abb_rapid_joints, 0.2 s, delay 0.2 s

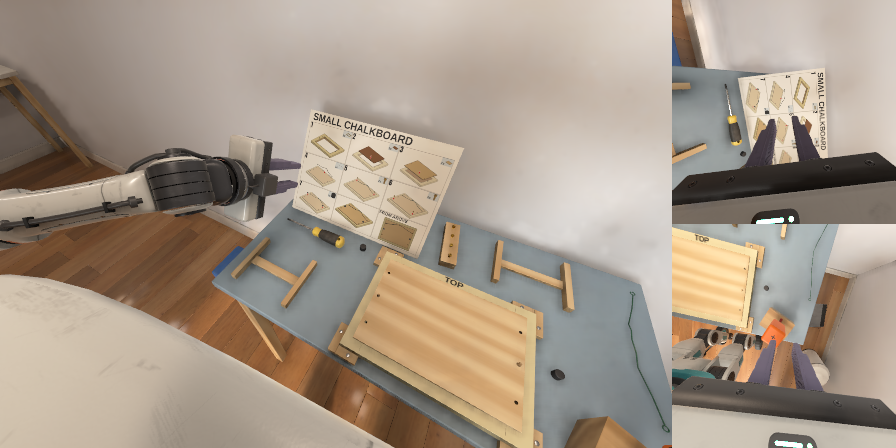R joints 98 94 -78 126 102 -107 -146, 299 -412 275, 0 0 -100, -1 -100 0, 30. L joints 23 74 -31 141 24 -66 -25, 503 296 250, 85 0 -52, 52 -1 85, 30. Torso joints 394. Base. Head 24 48. Camera 144 32 580, 61 27 -75, 41 -91 0
T_ROB_R: MoveAbsJ [98.3,94.0,-77.6,125.6,101.8,-107.1,-146.4], vmax, fine, tool0;
T_ROB_R: g_MoveTo 30.1;
T_ROB_L: MoveAbsJ [22.9,74.3,-31.2,140.6,23.8,-66.0,-24.8], vmax, fine, tool0;
T_ROB_L: g_MoveTo 29.6;
Set_torso [393.7];
Set_base [0.0,0.0,0.0];
Set_head [24.1,48.2];

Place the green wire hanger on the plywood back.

T_ROB_R: MoveAbsJ [98.3,94.1,-77.5,125.7,101.8,-107.1,-146.4], vmax, fine, tool0;
T_ROB_L: MoveAbsJ [22.8,74.4,-31.2,140.7,23.7,-66.0,-24.7], vmax, fine, tool0;
Set_base [23.7,0.0,-0.1];
